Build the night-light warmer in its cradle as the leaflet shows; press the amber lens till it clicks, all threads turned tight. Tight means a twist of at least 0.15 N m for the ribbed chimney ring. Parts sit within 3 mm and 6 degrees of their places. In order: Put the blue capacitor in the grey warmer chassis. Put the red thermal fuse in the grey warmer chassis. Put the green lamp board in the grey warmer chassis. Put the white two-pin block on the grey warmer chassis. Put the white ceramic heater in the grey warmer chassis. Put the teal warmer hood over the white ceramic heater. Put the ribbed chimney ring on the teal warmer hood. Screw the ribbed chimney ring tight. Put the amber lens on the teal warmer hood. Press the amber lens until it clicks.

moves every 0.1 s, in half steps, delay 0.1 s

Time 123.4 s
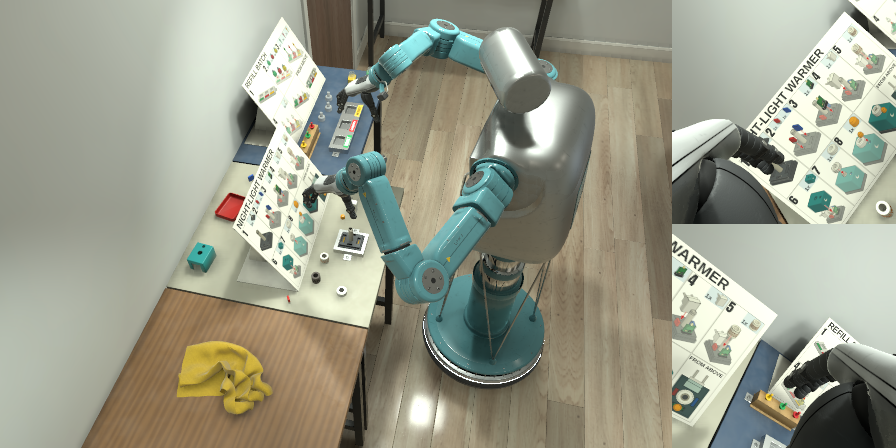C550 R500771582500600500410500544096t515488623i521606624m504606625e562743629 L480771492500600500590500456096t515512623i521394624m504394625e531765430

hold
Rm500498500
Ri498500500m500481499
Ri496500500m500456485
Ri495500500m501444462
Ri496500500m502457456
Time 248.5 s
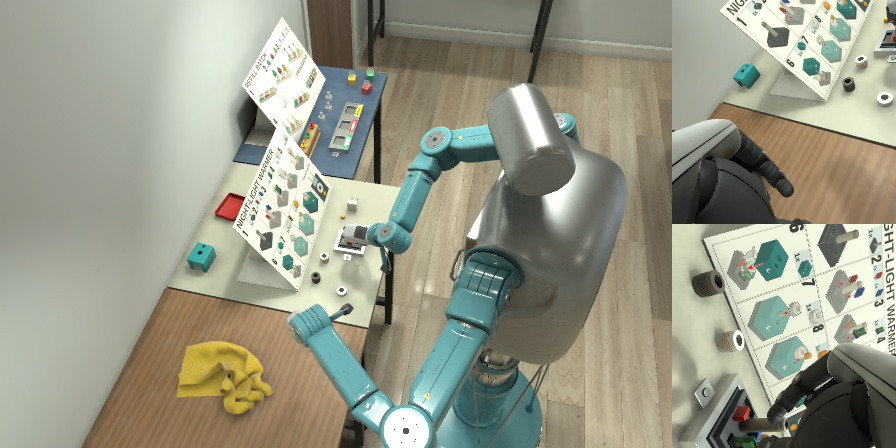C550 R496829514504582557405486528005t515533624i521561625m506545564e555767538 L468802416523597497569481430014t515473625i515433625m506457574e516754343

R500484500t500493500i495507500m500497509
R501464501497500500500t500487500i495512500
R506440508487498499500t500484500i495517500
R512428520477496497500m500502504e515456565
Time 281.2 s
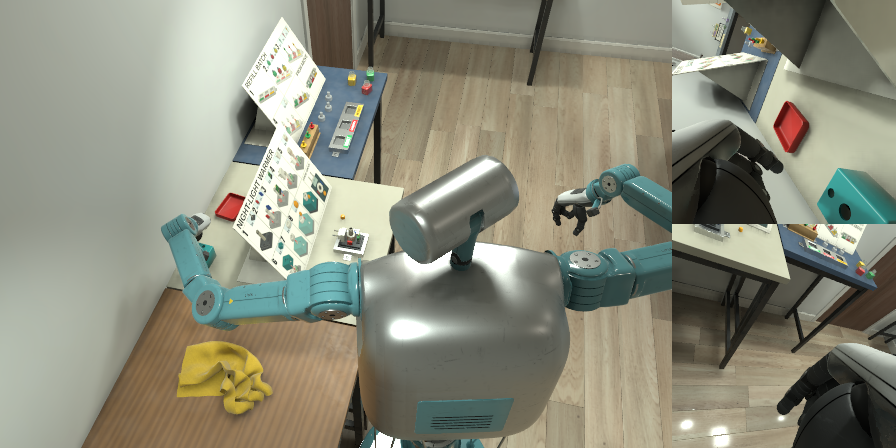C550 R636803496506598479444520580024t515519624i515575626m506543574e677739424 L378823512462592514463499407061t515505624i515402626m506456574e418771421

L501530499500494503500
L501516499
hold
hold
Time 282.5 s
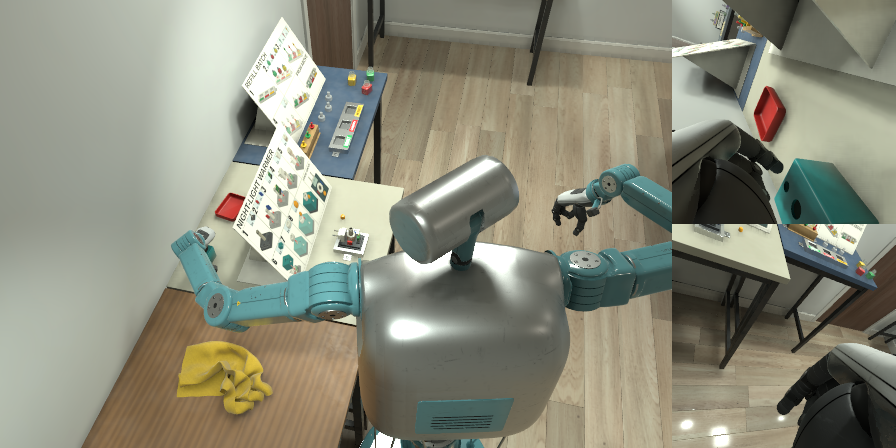C550 R636803496506598479444520580024t515519624i515575626m506543574e677739424 L378837512460590515467500406061t515505624i515402626m506456574e422777424

hold
L500502500
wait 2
Lt500497500i500502500
Lt500494500i500504500
hold
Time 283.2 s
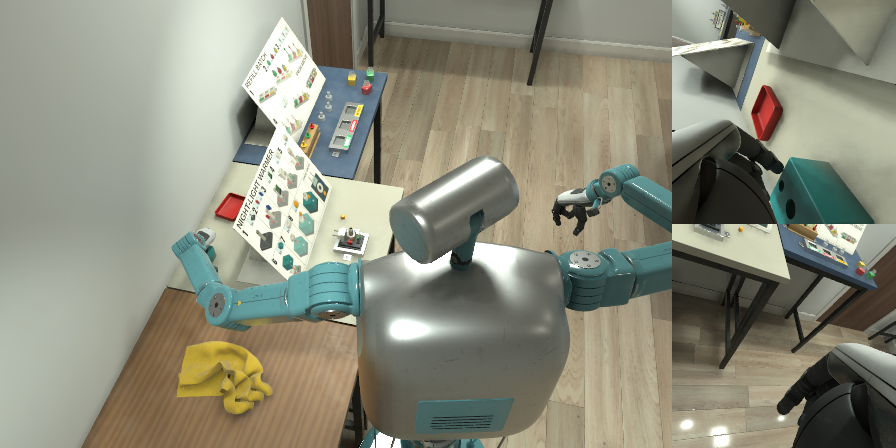C550 R636803496506598479444520580024t515519624i515575626m506543574e677739424 L378838512460590514467500406058t515503624i515403626m506456574e423778424

Lt500495500i500503500
Lt500495500i500503500
Lt500495500i500503500
Lt500495500i500503500
Lt500495500i500503500
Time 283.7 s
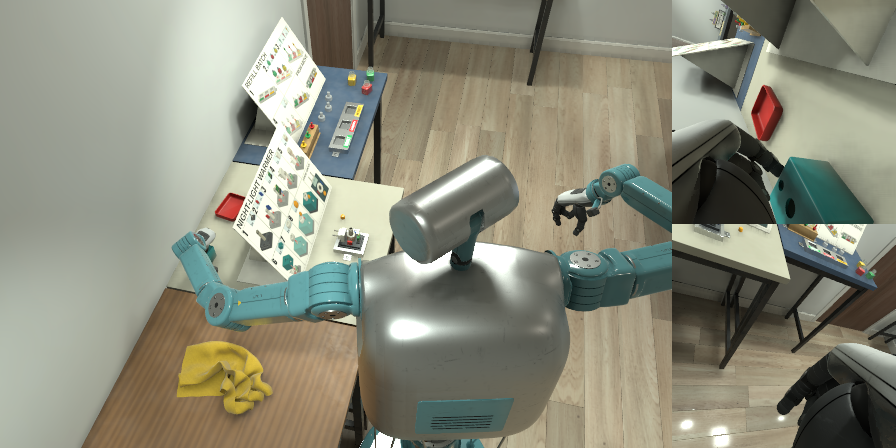C550 R636803496506598479444520580024t515519624i515575626m506543574e677739424 L378838512460590514467500406049t515496624i515408626m506456574e423778424

Lt500495500i500503500
Lt499500500i500499500
Lt500495500i500504500m500500499
Lt500489500i500511500m500500497
Lt501484499i501516500
Lm500500497
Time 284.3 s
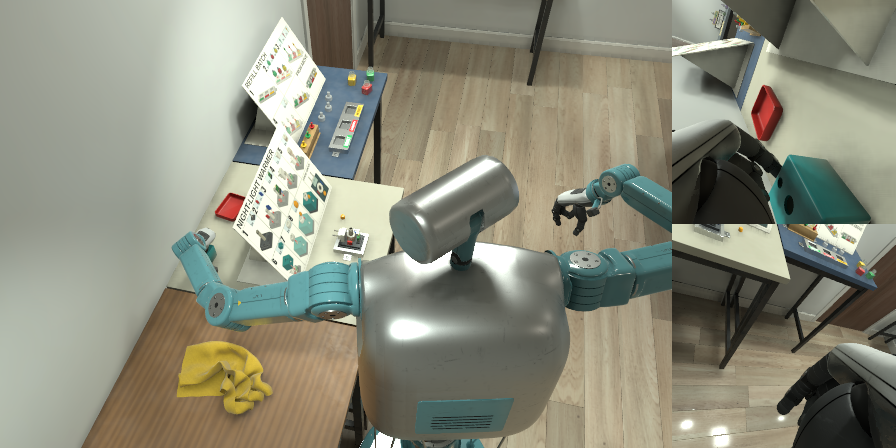C550 R636803496506598479444520580024t515519624i515575626m506543574e677739424 L378838512460590514467500406043t515491624i515411626m506456572e423778424

Lt501483499i501516500m501500497
Lm501500497
Lm500500497
Li501517500m500500497
L500490500
L500472500501502499500m500500497
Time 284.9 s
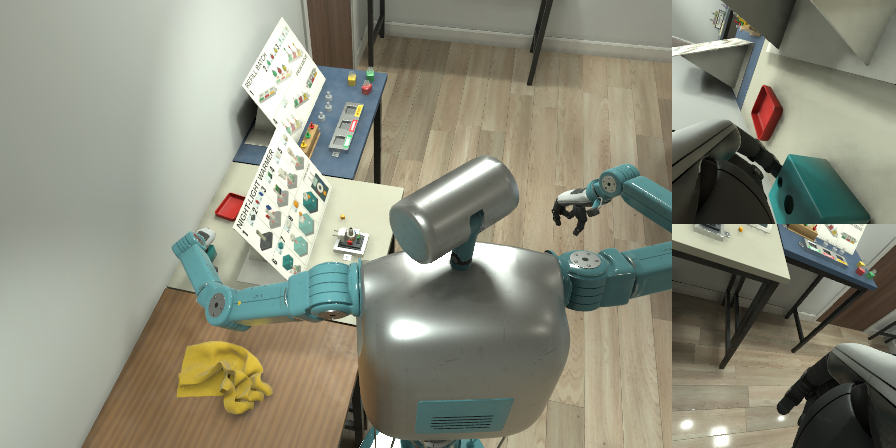C550 R636803496506598479444520580024t515519624i515575626m506543574e677739424 L378838512460590514467500406042t515490625i515411626m506456568e423778424

L500446500503504497500
L500422500503504494500m500500497
L503406500504506493500
L506394500506510491500
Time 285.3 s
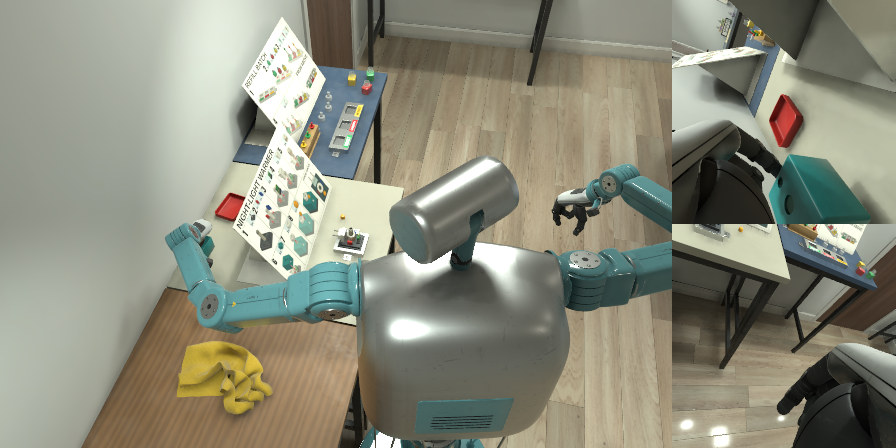C550 R636803496506598479444520580024t515519624i515575626m506543574e677739424 L378828512462591517465502406042t515491625i515411626m506456564e420774421

L508390500506512491500
L513388504506512491500
L517390505503512491500
L521390507503514491500
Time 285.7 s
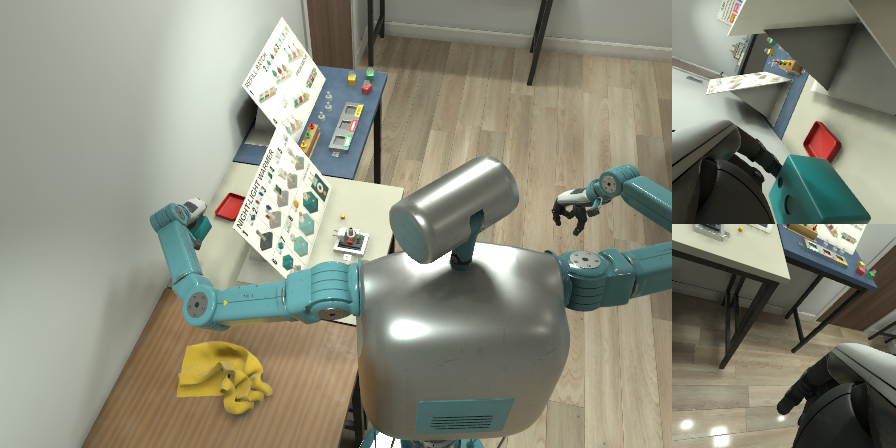C550 R636803496506598479444520580024t515519624i515575626m506543574e677739424 L380803513469592523457509410042t515491625i515411626m506456563e414765418

L528392508504516493500
L535396510503516494500
L543400511503516494500
L550402515501518496500
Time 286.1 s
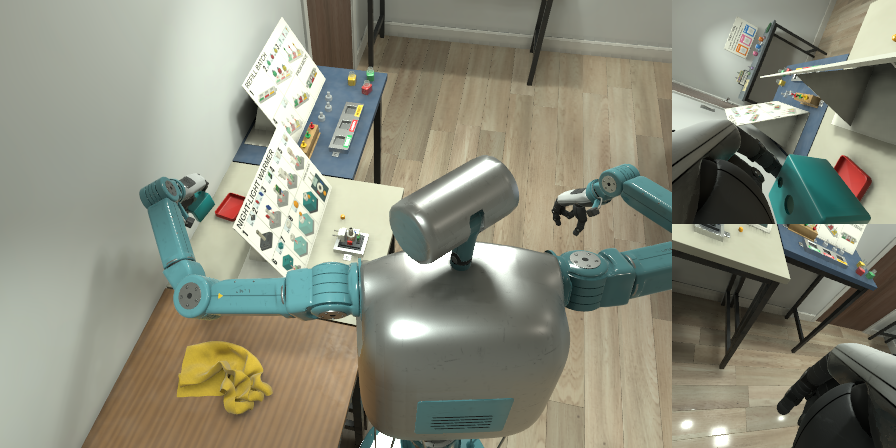C550 R636803496506598479444521580024t515519624i515575626m506543574e677739424 L387780515476593528448512415042t515491625i515411626m506456563e412757419

L561410518501518496500
L571418519501520496500
L581432520501520496500
L591444525500522497500
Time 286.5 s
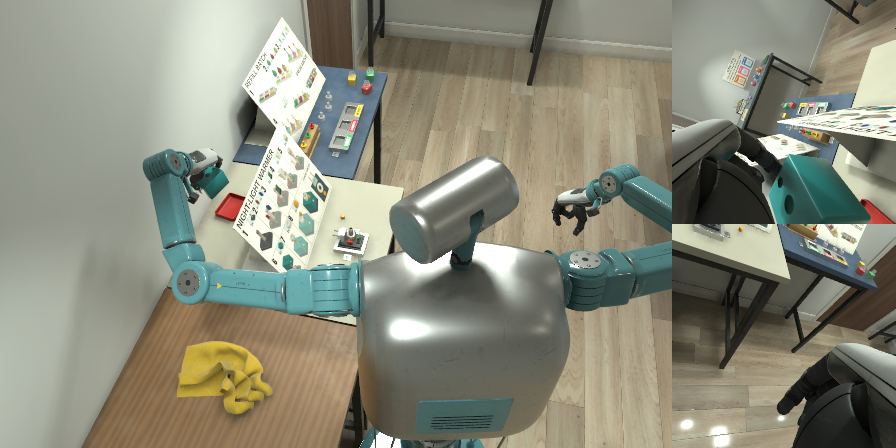C550 R636803496506598479444521580024t515519624i515575626m506543574e677739424 L401762518483593532437515424042t515491625i515411626m506456563e411751425

L598458526500522497500
L604474526501522499500
L606490523500524500500
L606506520500526500500
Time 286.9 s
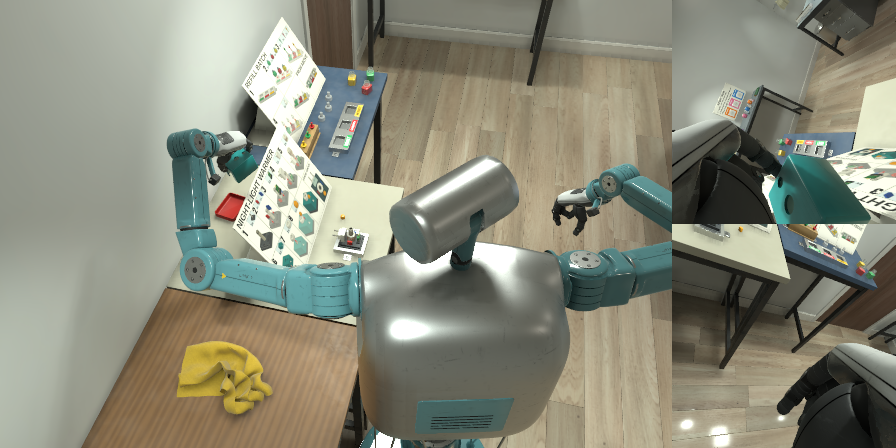C550 R636803496506598479444521580024t515519624i515575626m506543574e677739424 L419754523488593534428515433042t515491625i515411626m506456563e414751434

L608518519500526500500
L606530517500526500500
L602538516501528501500
L598548512500530503500
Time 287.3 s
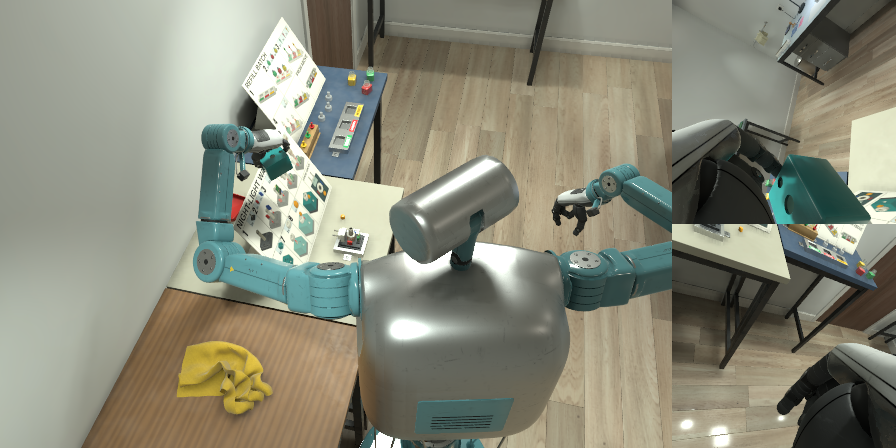C550 R636803496506598479444521580024t515519624i515575626m506543574e677739424 L442758527494593535416514447042t515491625i515411626m506456563e419755442

L595556509500530503500
L592562506501530504500
L588568502501530504500
L582574499501532504500
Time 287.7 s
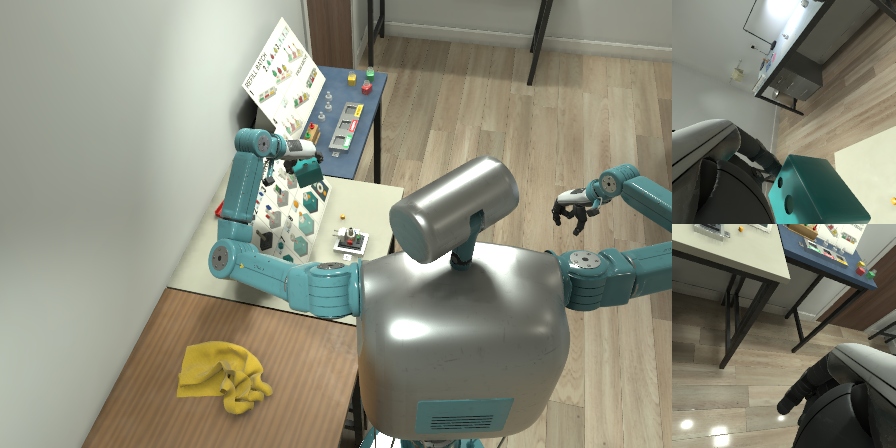C550 R636803496506598479444521580024t515519624i515575626m506543574e677739424 L465771529499593537406512469042t515491625i515411626m506456563e425762447

L579580496503532506500
L572584492503532506500
L565588488504534507500
L558594484504536507500
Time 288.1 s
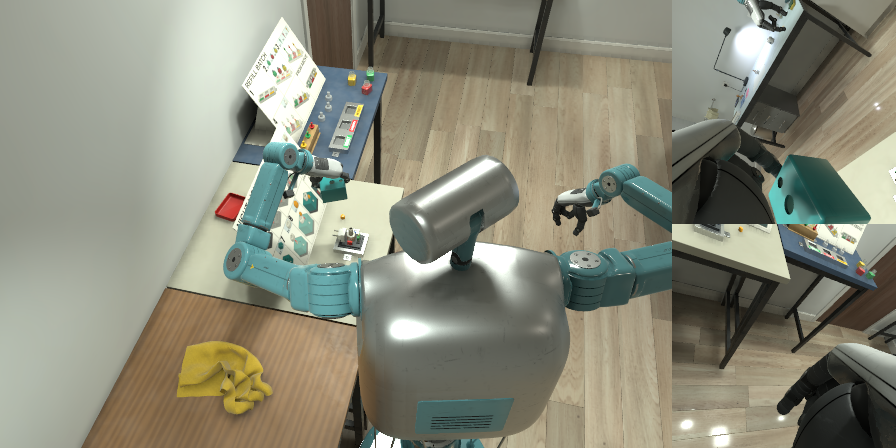C550 R636803496506598479444521580024t515519624i515575626m506543574e677739424 L481788528504592538401508492042t515491625i515411626m506456563e432771450

L546596481506536508500
L535598481506534508500
L522590483506530506500
L511574489504522504500
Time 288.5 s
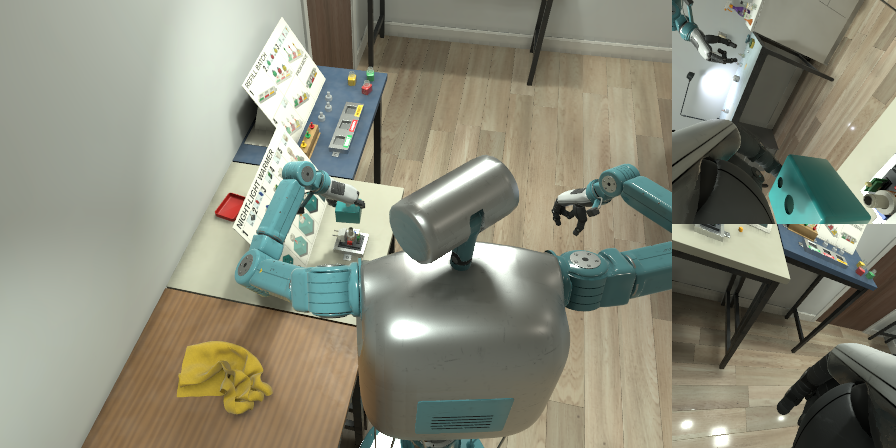C550 R636803496506598479444520580024t515519624i515575626m506543574e677739424 L490808524509591540402502518042t515491625i515411626m506456563e437778449

L503554494503512503500
L500540497
L500526500
L500518500
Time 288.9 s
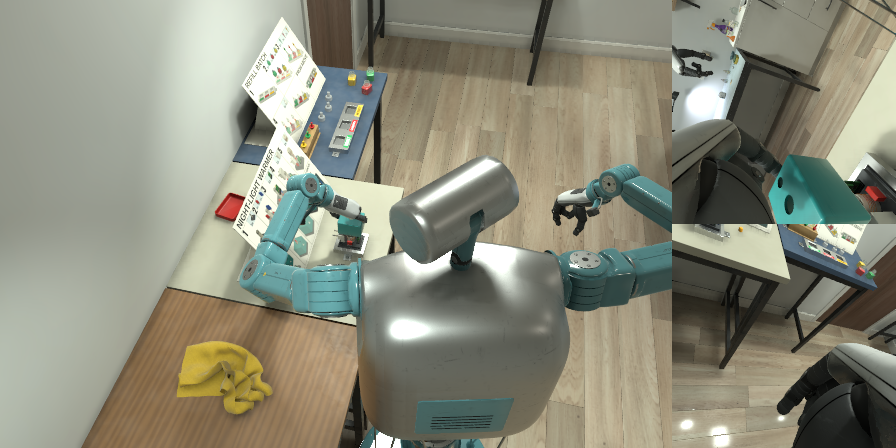C550 R636803496506598479444520580024t515519624i515575626m506543574e677739424 L491818523511591541403500526042t515491625i515411626m506456563e439782447

L500510500
L500504500
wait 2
L499500501
L496502501
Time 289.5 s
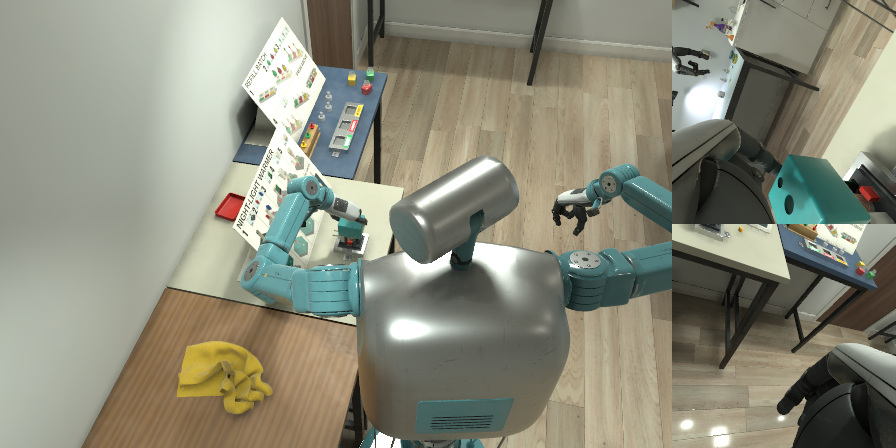C550 R636803496506598479444520580024t515519624i515575626m506543574e677739424 L491821523511591541403500525042t515491625i515411626m506456563e440783447

L494502500
hold
L499504501
L500508500
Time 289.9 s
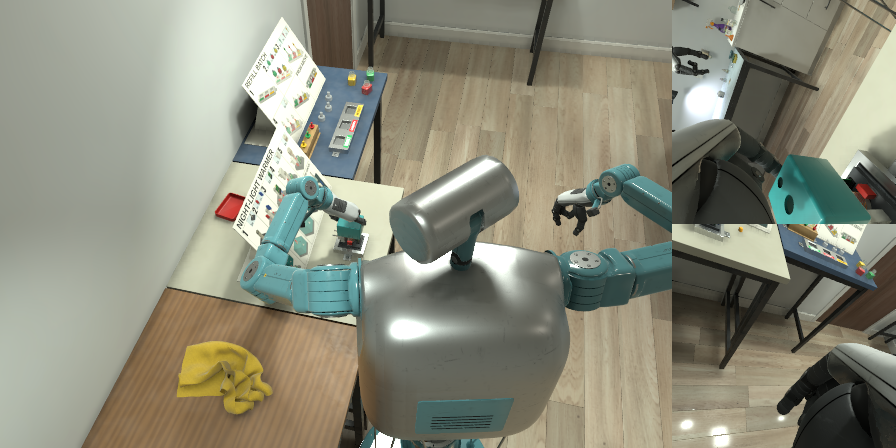C550 R636803496506598479444520580024t515519624i515575626m506543574e677739424 L490821523511591541403500526042t515491625i515411626m506456563e440783447

L500512500
L500512500
L500512500
L500512500
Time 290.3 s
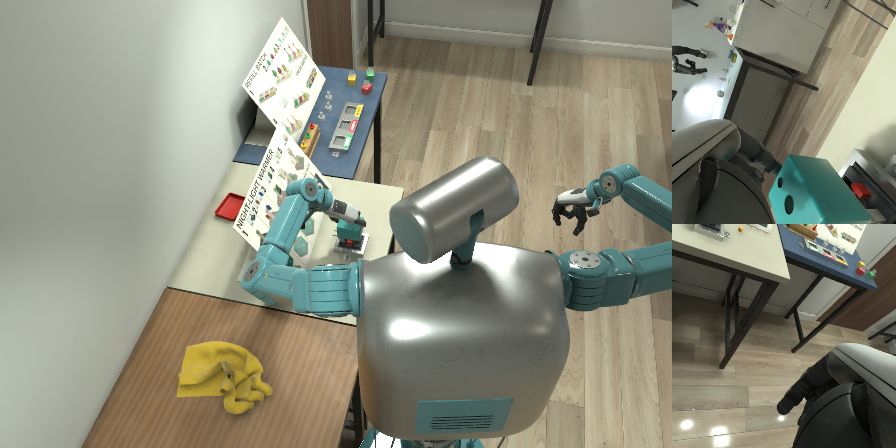C550 R636803496506598479444520580024t515519624i515575626m506543574e677739424 L490823523511591541403500525042t515491625i515411626m506456563e440783447

L500512500t502484498m500499499
L500512500
L500512500
L500512500
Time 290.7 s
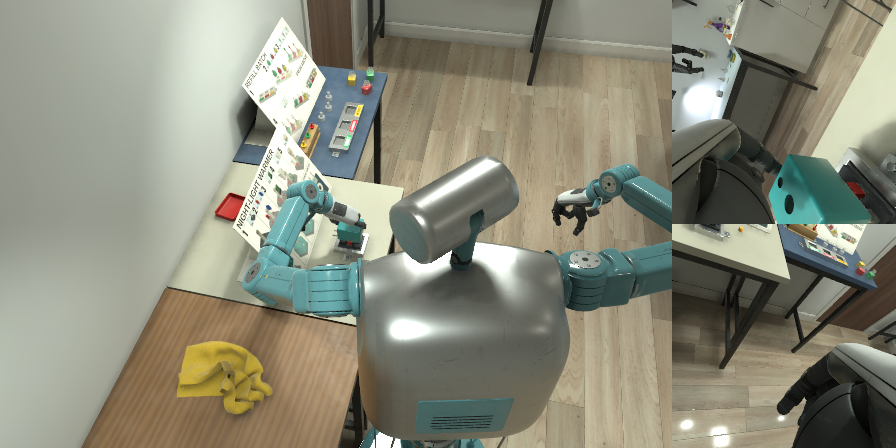C550 R636803496506598479444520580024t515519624i515575626m506543574e677739424 L490826523511591541403500525042t516491624i515411626m506455563e441784446

L501510499
L501510499
L500512500
L500512500
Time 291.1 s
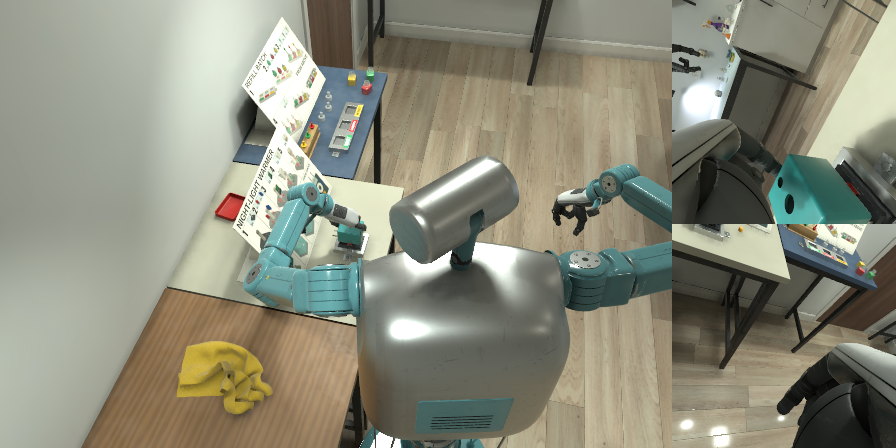C550 R636803496506598479444520580024t515519624i515575626m506543574e677739424 L490828523511591541403500525043t516491624i515411626m506455562e441785446

L500512500
L500512500
L500512500
L500510500
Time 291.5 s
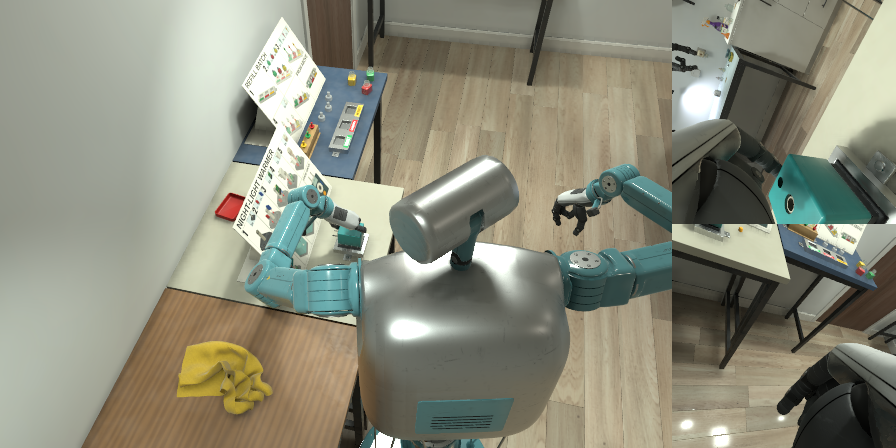C550 R636803496506598479444520580024t515519624i515575626m506543574e677739424 L490831523511591541403500525043t517491624i515411626m506455562e442785446

L500510500
L500512500
L500510500
hold
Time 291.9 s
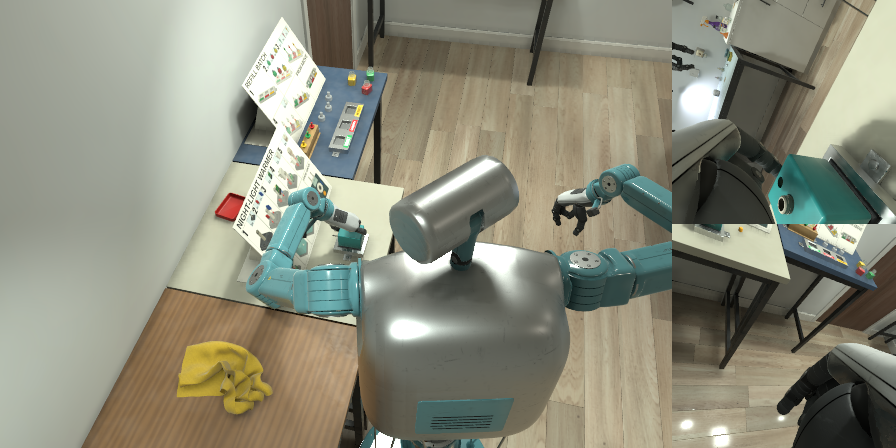C550 R636803496506598479444520580024t515519624i515575626m506543574e677739424 L490833523511591541403500525043t516491624i515411626m506455562e443786446

Lt500484499
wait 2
Lt500492500i500508500
Lt501500500i500499500
Lt500501500
Lt500501500i500498500
Lt500502500i500498500
Lt500503500i500498500
Lt500508500i500495500m500501504
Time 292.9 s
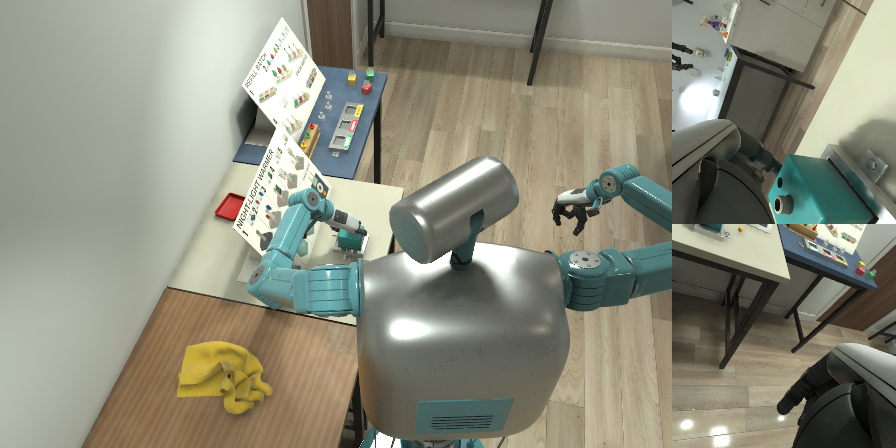C550 R636803496506598479444520580024t515519624i515575626m506543574e677739424 L490834523511591541403500525046t516493624i515409626m506455562e443786446

Lt499507500i500496500m500501506
Li500499500m500499507
Lm500500506
Lm500500506
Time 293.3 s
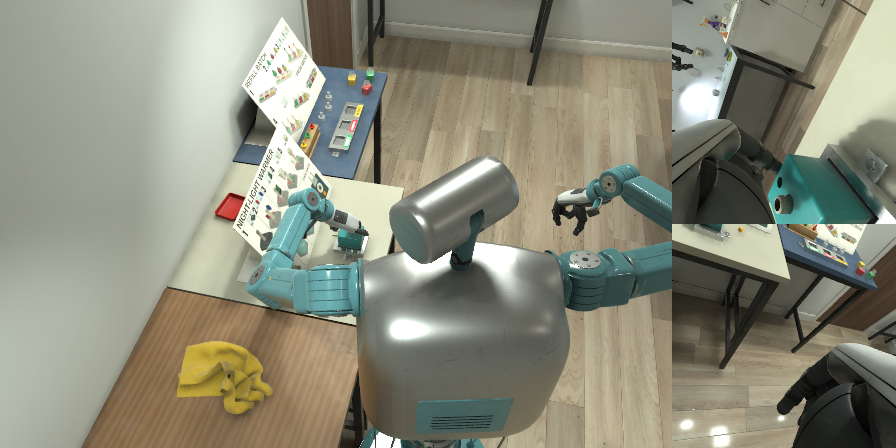C550 R636803496506598479444520580024t515519624i515575626m506543574e677739424 L490834523511591541403500525055t515500624i515404626m506456568e443786446

hold
hold
L500480500
L500460500
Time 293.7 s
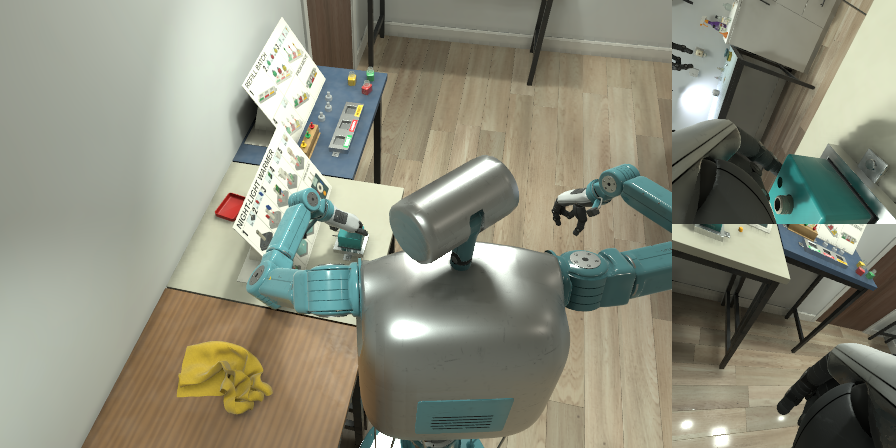C550 R636803496506598479444520580024t515519624i515575626m506543574e677739424 L490834523511591541403500525055t515500624i515406626m506456573e443786446

L499440501496490499500
L499432501490478499500
L497426500484470499500e477474506
L490426496483468497500
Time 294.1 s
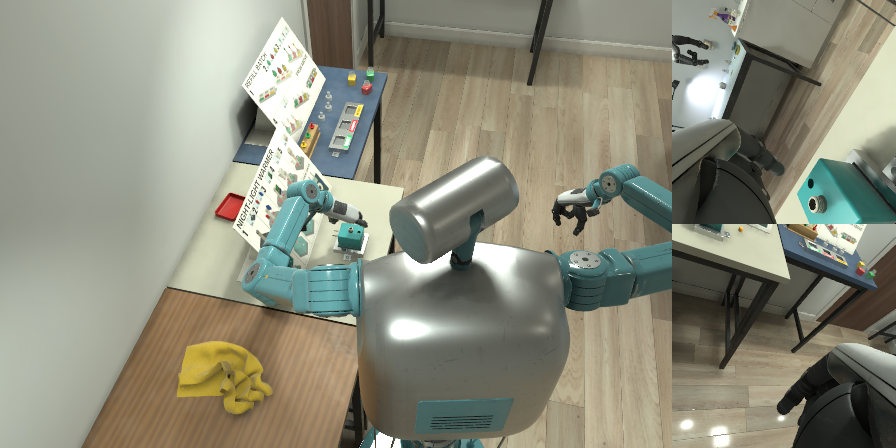C550 R636803496506598479444520580024t515519624i515575626m506543574e677739424 L490824523509591540402501521055t515500624i515406626m506456574e440783446

L481440479483466495500
L477462458483464495500
L477494441484464496500
L481520431484464496500
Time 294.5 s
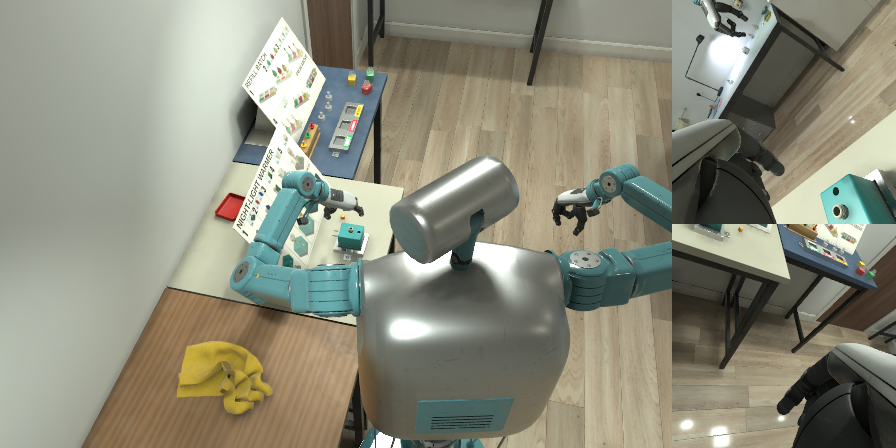C550 R636803496506598479444520580024t515519624i515575626m506543574e677739424 L486810518502596528400504493055t515500624i515406626m506456574e433779443

L488538427483466495500
L492544425483466495500
L494548424483464495500
L495552422484464496500
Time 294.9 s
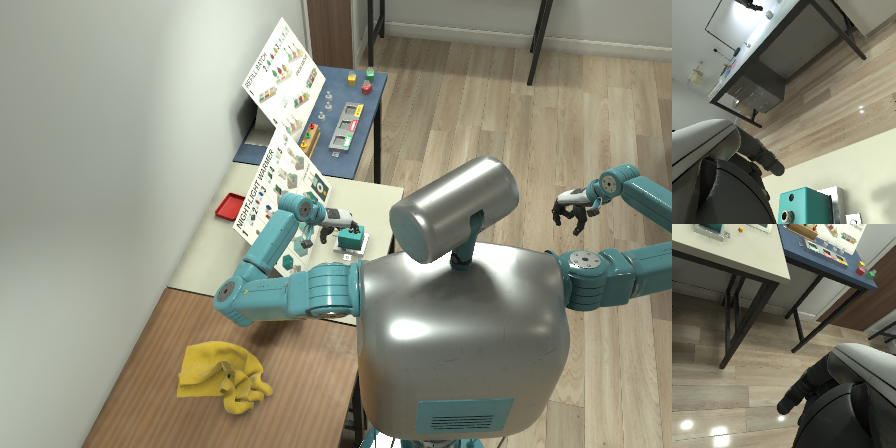C550 R636803496506598479444520580024t515519624i515575626m506543574e677739424 L483817503499598517406505467055t515500624i515406626m506456574e426779428

L499556424484466496500
L501558428486468494500
L499552441489472497500
L501544456490478499500
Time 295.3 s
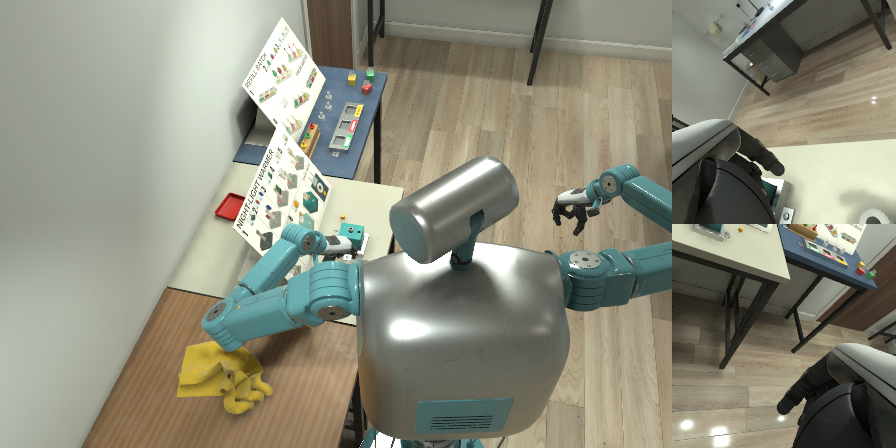C550 R636803496506598479444520580024t515519624i515575626m506543574e677739424 L483828487499600506417503444055t515500624i515406626m506456574e422779413

L503534475493486499500
L501526487496492499500
L500516494497496500500
hold
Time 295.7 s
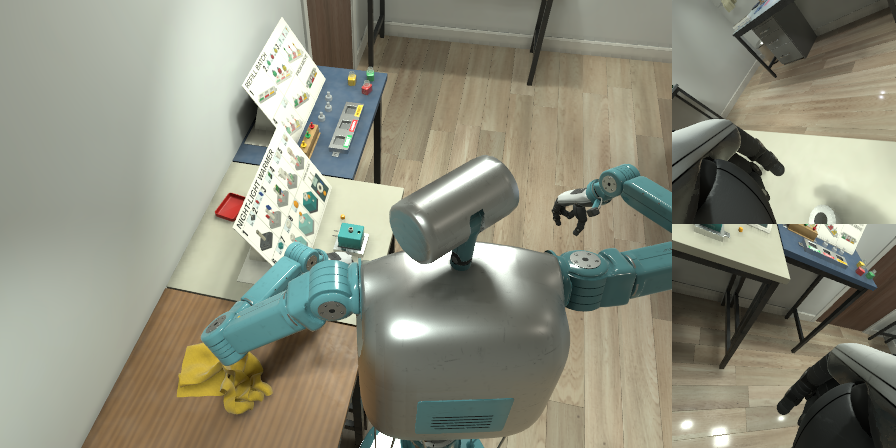C550 R636803496506598479444520580024t515519624i515575626m506543574e677739424 L483836480500600501424501435055t515500624i515406626m506456574e423781407

hold
hold
L500516503t500494500i500504500
L501530504t500489500i500510500
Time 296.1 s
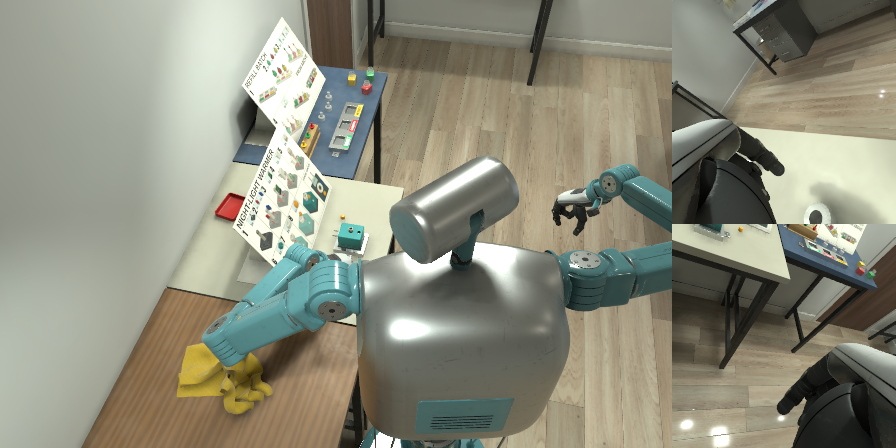C550 R636803496506598479444520580024t515519624i515575626m506543574e677739424 L483837480500600500425500434055t515500624i515406626m506456574e423781407

L500536503t500488500i500511500
L499534501t500489500i500510500
L500528500t500499500i500500499
L500520500t500494500i500506500m500501499
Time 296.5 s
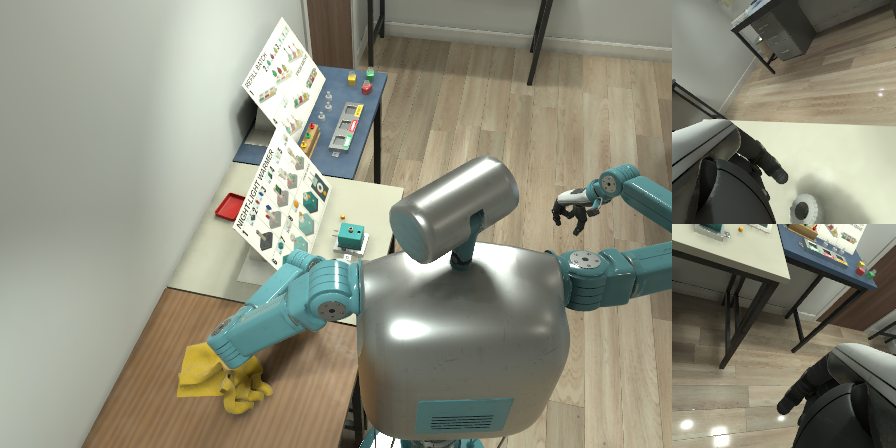C550 R636803496506598479444520580024t515519624i515575626m506543574e677739424 L483844480500600500425500434036t515487624i515418626m506456574e425784407

L500512500t500498500i500504500m500501501
L500508500t500498500
Lt501491499i501510499m500500498
Lt500499500i500500499m500499500
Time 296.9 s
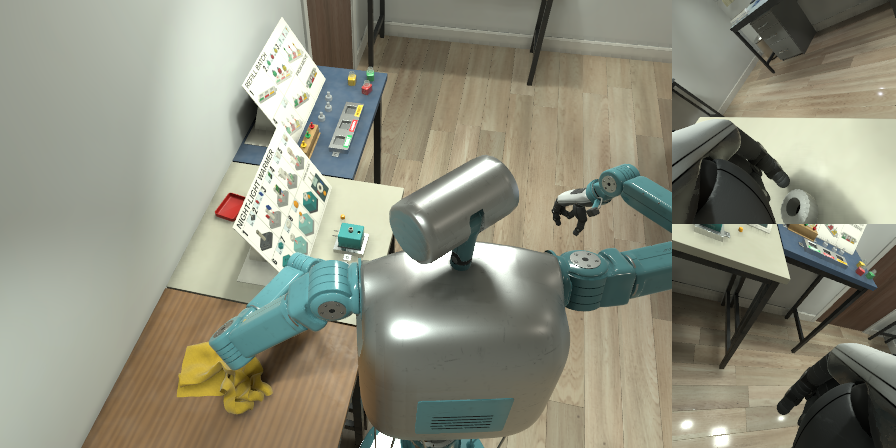C550 R636803496506598479444520580024t515519624i515575626m506543574e677739424 L483847480500600500425500434031t515485624i515422626m506457574e426785407

Li500498500
Lt499504500m500500502
hold
Lt500495500i500505500
Li500505500
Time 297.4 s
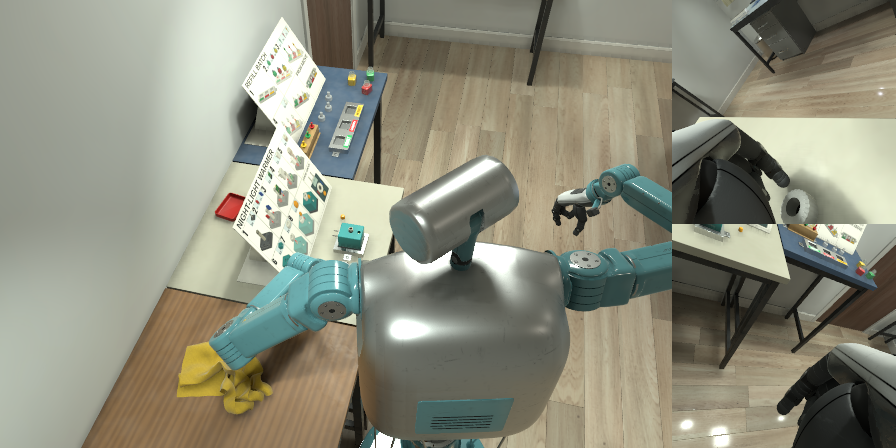C550 R636803496506598479444520580024t515519624i515575626m506543574e677739424 L483847480500600500425500434030t515484624i515422625m506456574e426785407

Li500505500
Lt500496500i500505500
Lt500496500i500505500
Lt500496500i500505500
